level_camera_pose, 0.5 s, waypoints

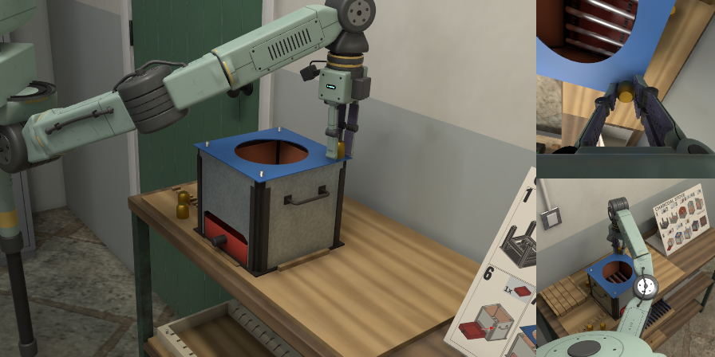R 142 384 1073, 0 100 -1, 59 1 81, 25. Base. Camera 600, 1 39 92, 100 -4 0
R536596518500600499559501581025 B500500500

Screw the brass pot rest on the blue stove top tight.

R536596518500600500599500488000
